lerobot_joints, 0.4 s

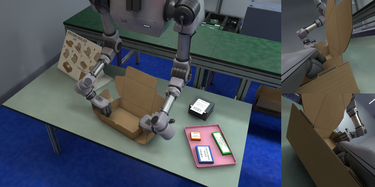R joints -22 1 99 49 -84 -109, 208 -132 34, 7 19 -98, -17 97 18, 0, tips 21 49 119, 22 60 127, 5 53 124, -11 50 120, -30 55 109. L joints -9 1 83 56 -105 -100, 183 123 43, -36 -30 -88, 19 90 -39, 0, tips 16 -43 122, 21 -55 126, 5 -52 125, -11 -50 122, -29 -49 109. Torso joints 657. Base. Camera 1083 508 1112, -69 -33 -65, -44 90 1
{"right_j1.pos": -21.5, "right_j2.pos": 0.9, "right_j3.pos": 99.4, "right_j4.pos": 48.7, "right_j5.pos": -84.4, "right_j6.pos": -108.9, "right_grip.pos": 0, "right_thumb_x.pos": 20.7, "right_thumb_y.pos": 48.8, "right_thumb_z.pos": 119.3, "right_index_x.pos": 21.6, "right_index_y.pos": 60.2, "right_index_z.pos": 126.8, "right_middle_x.pos": 5.0, "right_middle_y.pos": 53.5, "right_middle_z.pos": 124.0, "right_ring_x.pos": -11.0, "right_ring_y.pos": 49.8, "right_ring_z.pos": 120.1, "right_little_x.pos": -29.6, "right_little_y.pos": 54.6, "right_little_z.pos": 108.7, "left_j1.pos": -9.3, "left_j2.pos": 1.5, "left_j3.pos": 83.1, "left_j4.pos": 55.7, "left_j5.pos": -104.8, "left_j6.pos": -100.4, "left_grip.pos": 0, "left_thumb_x.pos": 15.8, "left_thumb_y.pos": -42.6, "left_thumb_z.pos": 122.3, "left_index_x.pos": 21.1, "left_index_y.pos": -54.8, "left_index_z.pos": 125.7, "left_middle_x.pos": 5.0, "left_middle_y.pos": -52.4, "left_middle_z.pos": 124.7, "left_ring_x.pos": -11.0, "left_ring_y.pos": -50.0, "left_ring_z.pos": 122.5, "left_little_x.pos": -28.5, "left_little_y.pos": -49.2, "left_little_z.pos": 108.9, "t1.pos": 657.0, "forward.pos": 0.0, "left.pos": 0.0, "turn_left.pos": 0.0}

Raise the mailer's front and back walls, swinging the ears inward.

{"right_j1.pos": -20.4, "right_j2.pos": 1.0, "right_j3.pos": 97.2, "right_j4.pos": 48.6, "right_j5.pos": -83.8, "right_j6.pos": -109.2, "right_grip.pos": 0, "right_thumb_x.pos": 19.6, "right_thumb_y.pos": 69.7, "right_thumb_z.pos": 108.3, "right_index_x.pos": 19.0, "right_index_y.pos": 34.7, "right_index_z.pos": 116.1, "right_middle_x.pos": 5.0, "right_middle_y.pos": 44.3, "right_middle_z.pos": 120.6, "right_ring_x.pos": -11.1, "right_ring_y.pos": 49.6, "right_ring_z.pos": 120.1, "right_little_x.pos": -30.8, "right_little_y.pos": 54.3, "right_little_z.pos": 108.8, "left_j1.pos": -2.5, "left_j2.pos": 0.5, "left_j3.pos": 70.1, "left_j4.pos": 54.4, "left_j5.pos": -105.6, "left_j6.pos": -98.8, "left_grip.pos": 1, "left_thumb_x.pos": 19.4, "left_thumb_y.pos": -71.3, "left_thumb_z.pos": 106.4, "left_index_x.pos": 19.0, "left_index_y.pos": -33.4, "left_index_z.pos": 115.4, "left_middle_x.pos": 5.0, "left_middle_y.pos": -43.3, "left_middle_z.pos": 119.5, "left_ring_x.pos": -10.0, "left_ring_y.pos": -43.1, "left_ring_z.pos": 119.5, "left_little_x.pos": -28.7, "left_little_y.pos": -49.1, "left_little_z.pos": 108.9, "t1.pos": 655.6, "forward.pos": 0.0, "left.pos": 0.0, "turn_left.pos": 0.0}
